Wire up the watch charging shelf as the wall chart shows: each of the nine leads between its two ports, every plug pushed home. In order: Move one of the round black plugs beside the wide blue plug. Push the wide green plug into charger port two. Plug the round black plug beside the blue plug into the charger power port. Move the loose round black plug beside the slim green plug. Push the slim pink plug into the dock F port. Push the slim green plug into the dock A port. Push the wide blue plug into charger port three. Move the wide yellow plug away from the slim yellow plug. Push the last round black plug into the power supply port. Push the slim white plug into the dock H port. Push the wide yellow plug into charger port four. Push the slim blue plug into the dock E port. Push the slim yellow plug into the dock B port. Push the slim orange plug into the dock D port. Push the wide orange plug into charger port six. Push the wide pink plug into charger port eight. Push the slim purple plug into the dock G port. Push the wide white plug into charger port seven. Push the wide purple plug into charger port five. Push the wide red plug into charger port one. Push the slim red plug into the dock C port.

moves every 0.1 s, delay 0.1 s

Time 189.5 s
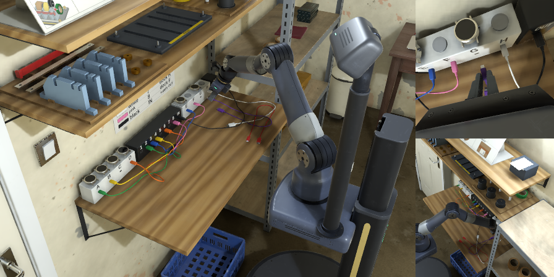C537 R500775699461589524551500586012e558682619

R494500503
R498499501
R499499500
hold
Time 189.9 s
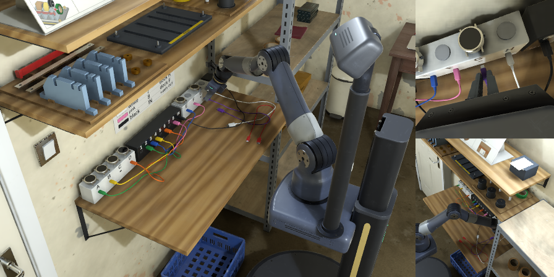C537 R496776701460589523550500586012e556685621

hold
hold
R500498500
R498498501500499499500
R498498501
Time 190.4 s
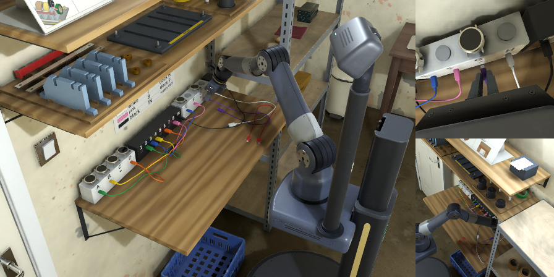C537 R496776701460588523550500586012e556685621

R498499501
R496498502500500500500
R494499502
R494499502
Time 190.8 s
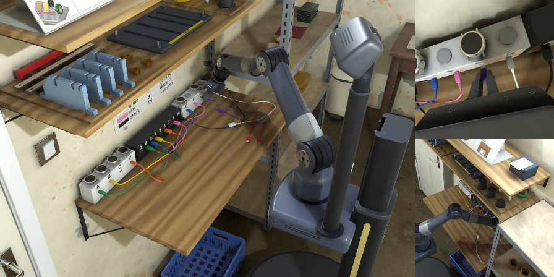C537 R494775702461589523550500587012e555686621

R493499503
R491499505
R490499506
hold
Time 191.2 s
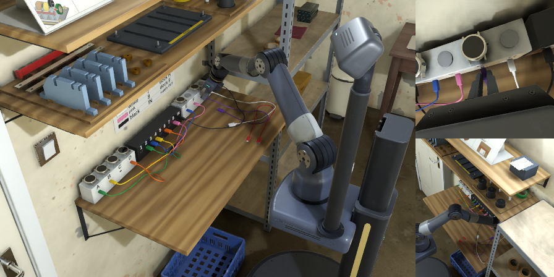C537 R493775702462590522549500587012e553688622

hold
R498499501
R502499499
R503499498
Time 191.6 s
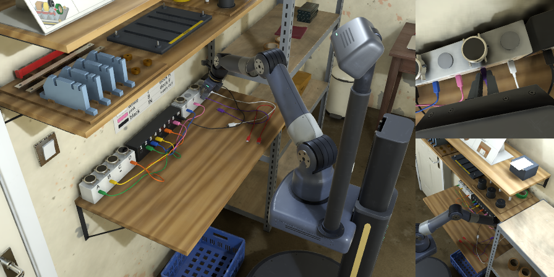C537 R492775703462590522549500587012e553688622

R503499498
hold
hold
R502499498500500500510
R503499498500500500507
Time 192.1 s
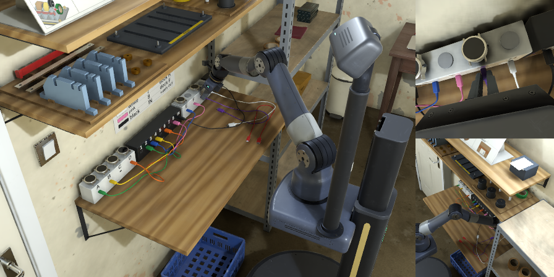C537 R492775703460589523550500587012e554687622

hold
R503499498499500499500
hold
hold
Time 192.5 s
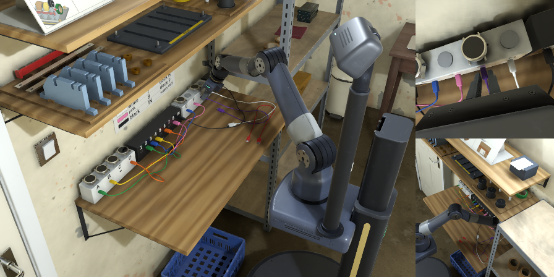C537 R493775702460589523550500587019e554687622

R501497499
R502492498
R506486494500498500500
R512481488500496500500
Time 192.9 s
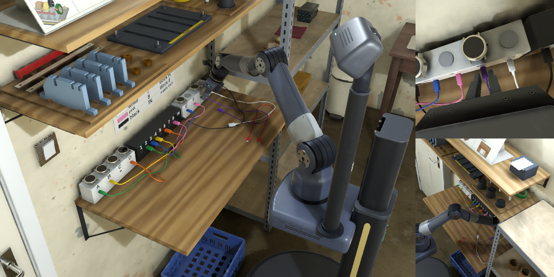C537 R493774702461589522550500587019e554687621

R518482479500491501514
R524489469500484501500
R530495461500479500500
R533499454500475500500
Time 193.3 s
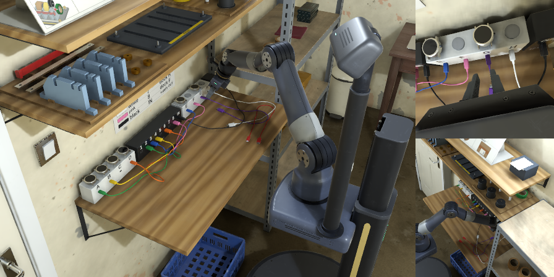C537 R500768694457589517537500593031e560678616

R535500451500473500500
R536500450500473501500
R533501454500475501500
R528504461500479500500
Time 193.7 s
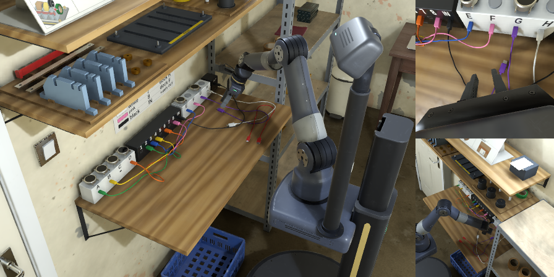C537 R515767673453588501500499600033e570669608

R520510472499484499500
R512518484499491500500
R506520493499496500500
R502516497
